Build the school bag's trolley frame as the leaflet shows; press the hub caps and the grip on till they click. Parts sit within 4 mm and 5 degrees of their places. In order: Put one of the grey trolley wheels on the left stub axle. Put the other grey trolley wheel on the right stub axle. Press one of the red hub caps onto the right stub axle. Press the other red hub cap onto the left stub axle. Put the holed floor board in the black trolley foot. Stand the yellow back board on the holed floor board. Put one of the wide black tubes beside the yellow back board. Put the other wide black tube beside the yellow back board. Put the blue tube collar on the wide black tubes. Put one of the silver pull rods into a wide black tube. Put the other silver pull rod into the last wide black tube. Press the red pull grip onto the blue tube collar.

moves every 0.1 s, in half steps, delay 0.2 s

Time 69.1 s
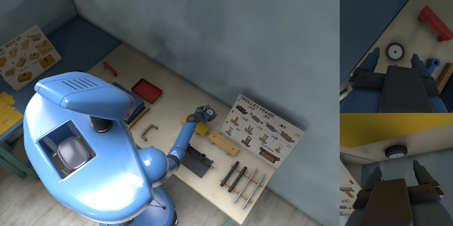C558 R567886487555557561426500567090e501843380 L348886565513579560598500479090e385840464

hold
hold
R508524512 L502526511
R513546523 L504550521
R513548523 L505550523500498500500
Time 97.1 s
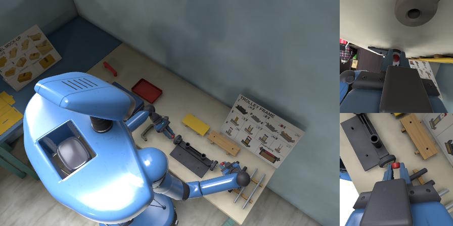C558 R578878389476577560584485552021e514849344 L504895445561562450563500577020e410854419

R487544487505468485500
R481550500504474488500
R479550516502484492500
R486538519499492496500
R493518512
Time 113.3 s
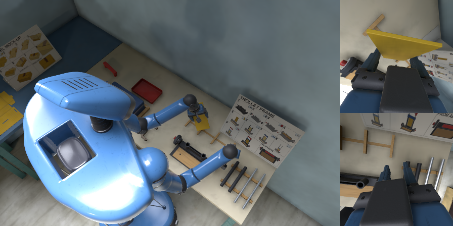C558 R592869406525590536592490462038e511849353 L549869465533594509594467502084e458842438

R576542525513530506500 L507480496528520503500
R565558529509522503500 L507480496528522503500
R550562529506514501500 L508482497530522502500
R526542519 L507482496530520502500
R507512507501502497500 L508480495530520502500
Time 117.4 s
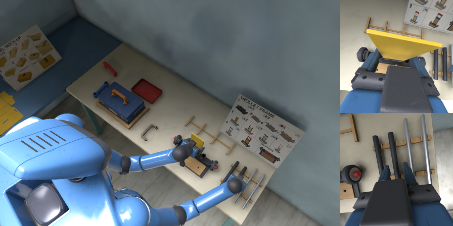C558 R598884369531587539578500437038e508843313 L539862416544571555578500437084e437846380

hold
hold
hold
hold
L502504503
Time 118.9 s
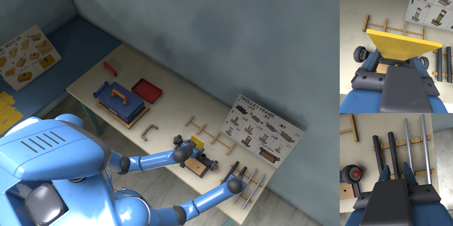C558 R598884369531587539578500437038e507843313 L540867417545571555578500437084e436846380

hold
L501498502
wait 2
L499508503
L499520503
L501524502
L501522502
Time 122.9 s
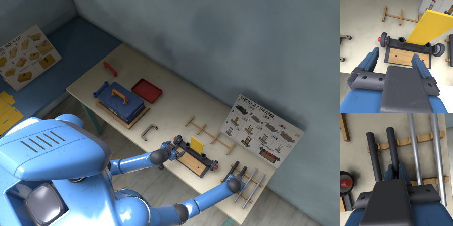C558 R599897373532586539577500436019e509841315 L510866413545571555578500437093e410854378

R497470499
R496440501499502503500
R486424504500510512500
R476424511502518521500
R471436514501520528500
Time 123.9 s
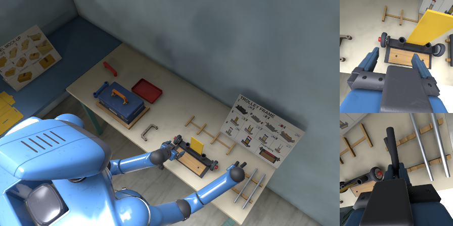C558 R590874377515593534558520421019e513838319 L510866413544571555578500437093e410854378

R470474520503522529500
R470478520501522531500
R470480520501524531500
R470480520503524529500
R470478520503522529500
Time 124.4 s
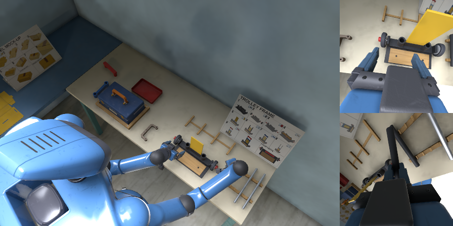C558 R582867382495594534531534411019e518833323 L510866413544571555578500437093e410854378

R471480521501522531500
R471482521501524531500
R471482521503524529500
R471484521503522529500
R471484521503522529500
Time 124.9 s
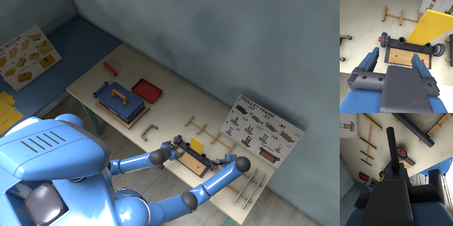C558 R574862388477589538499539408019e521830326 L510866413544571555578500437093e410854378

R471484521503524529500
R473484520503524529500
R473486520501522531500
R471486521501522531500
R472486523502524528500
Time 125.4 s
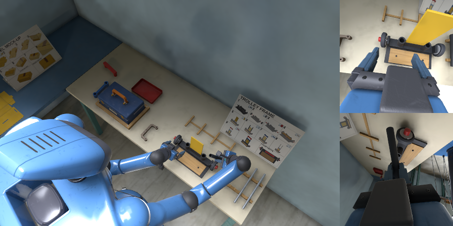C558 R566858394462580546468536412019e521829327 L510866413544571555578500437093e410854378

R474488522502524528500
R474490522503524529500
R474490522503524529500
R474492522503522529500
R475494524503522529500
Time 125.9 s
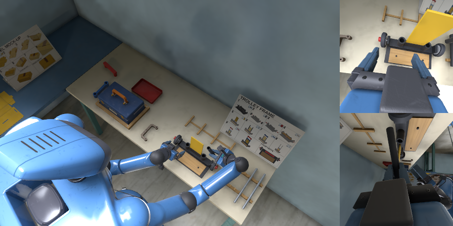C558 R558855400453568557441523423019e520830326 L510866413544571555578500437093e410854378

R475496524503524529500
R477500523502522528500
R479508519501518523500
R485514514502514518500
R493510507501508509500
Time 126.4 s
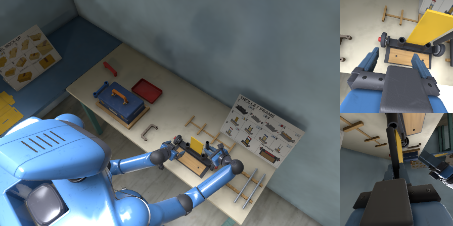C558 R552854406449553568422505438019e515835324 L510866413544571555578500437093e410854378

hold
R500500500500500500500
R499500498
hold
hold
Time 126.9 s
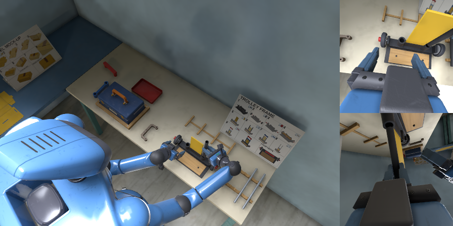C558 R550856408449550570419500442019e513836324 L510866413544571555578500437093e410854378

hold
R502506499
R503512501
R503514501
R500514500
R500514500
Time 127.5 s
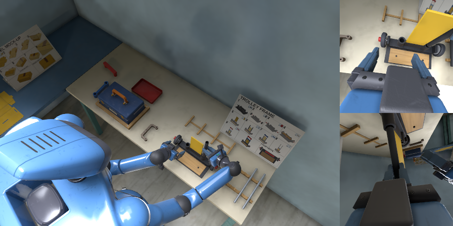C558 R550858407449550570419500442019e513836324 L510866413544571555578500437093e410854378

R500514500
R500508500
hold
hold
R499512498
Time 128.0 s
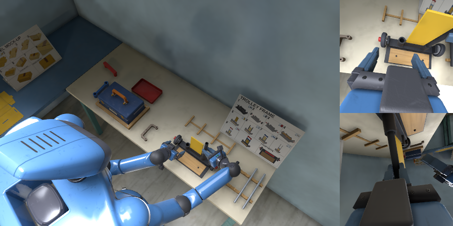C558 R550861408449550570419500442019e513836323 L510866413544571555578500437093e410854378

R499522498
R500526500
R502524499
R500518500
R500512500500500500510
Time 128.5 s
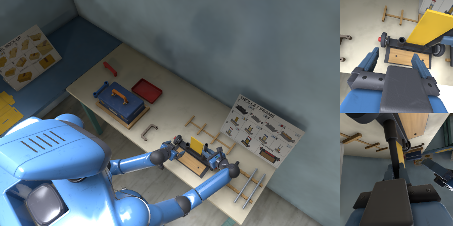C558 R550866407449550570419500442019e513837323 L510866413544571555578500437093e410854378

R500506500500500500508
hold
hold
hold
hold
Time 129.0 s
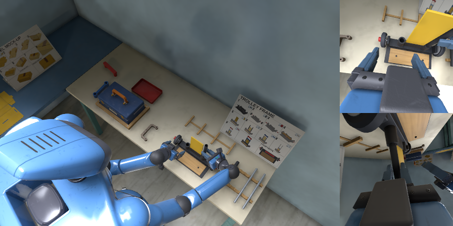C558 R551868408449550570419500442027e513836323 L510866413544571555578500437093e410854378

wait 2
R517482475 L470500520502500499460
R535468451500502500512 L441500541502500499460
R548474438496512501500 L426498551500500500460
R553488434488522500500 L419498556
R553504439486530500500 L419498556
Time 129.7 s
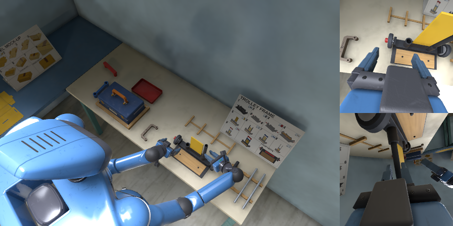C558 R556864401451550571418500443027e514836321 L502866419545570555577500437093e404854378

R551514447486532500500 L420500557500498500460
R549518451487534502500 L420500557
R549520451484534501500 L418500557
R549520451484534501500 L419500556
R547520452486534500500 L419500556
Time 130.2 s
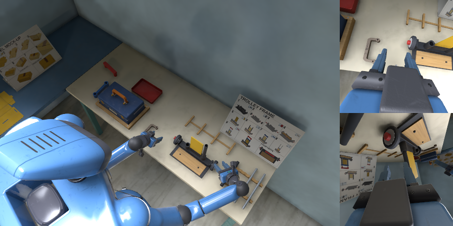C558 R571866385472560575405493470039e513840313 L479866435545571554578499437044e387854373

R547522452486534500500 L424500552
R547522452484534501500 L434498548
R545522451484534501500 L459500529
R545522451484534498500
R545522451484536498500
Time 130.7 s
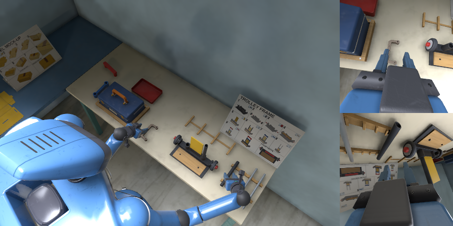C558 R584872372496570571401490503039e511842308 L459866448545571555578499437041e382852361

R545520451486534500500
R543522453484534501500
R545522451484534501500
R542522451486534500500
R542522451486534500500
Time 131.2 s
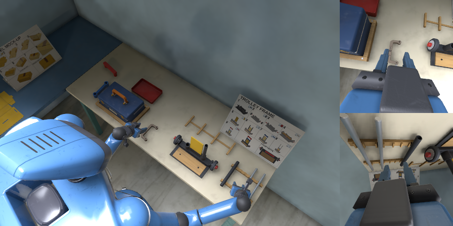C558 R597878359517580558407493537039e510843305 L459866448544571555578500437041e383852360

R539520453486534500500
R535516458486530500500
R521510477490516499500
R507502493497506499500
hold
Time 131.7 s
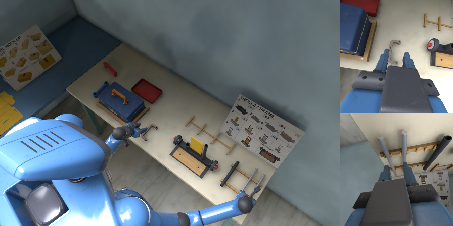C558 R607884346531586540422499563039e511842305 L459866448544571555578500437041e383852360

hold
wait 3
R499500503
hold
hold
hold
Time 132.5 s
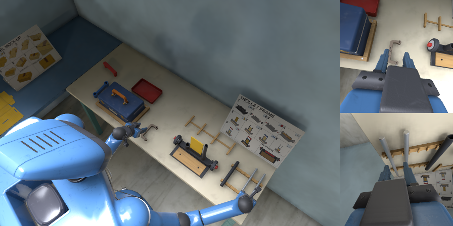C558 R608884346532586539423500563039e512842305 L459866448544571555578500437041e383852360

B501504500
R500500500 B502515500
B503530500
B505543500
B506551500
B506554500
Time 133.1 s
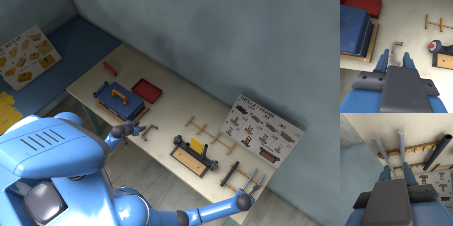C558 R605885351531586540423499563039e508842310 L456866453544571556578501437041e379852365

B506550500
B505540499
L506496494503500501500 B503527499
B501512500
hold
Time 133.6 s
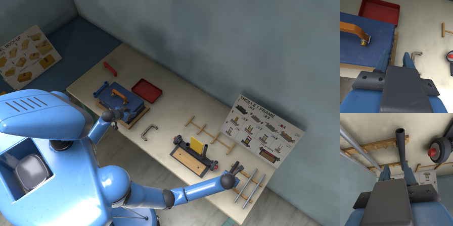C558 R589884375532587538423500564039e494842333 L440867478545571555578499437041e365852388

hold
hold
hold
hold
L497500502
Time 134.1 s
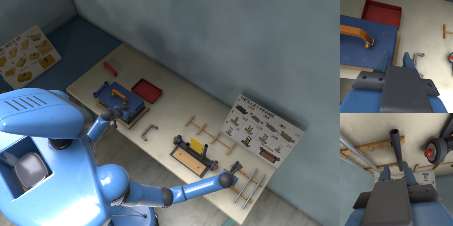C558 R588884376532586539423500564039e492842335 L440866478544570556578501437041e363851390

hold
hold
hold
R501526509
R502548518
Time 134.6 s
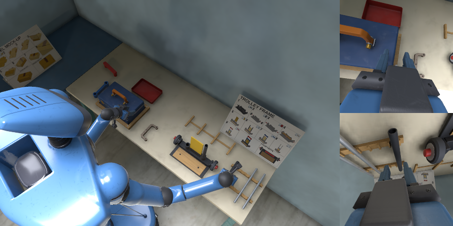C558 R588884377532586539423500564039e492842336 L439866479544570556578500437041e363851390

R503550519
R504540514
R503528508
R502516503
R501506502
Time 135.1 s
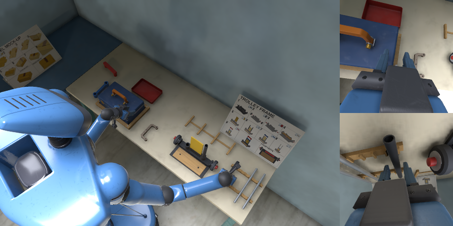C558 R589894381532587539423500564039e493841337 L439866479544570555578500437041e363851390

hold
hold
R500500500500500500462
hold
hold
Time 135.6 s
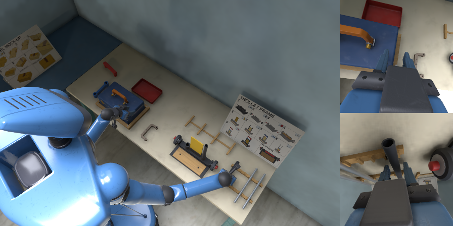C558 R589897381532586539423500564039e493841337 L439866479544570556578500437041e363851390

hold
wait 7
R499498498
hold
hold
R500500500
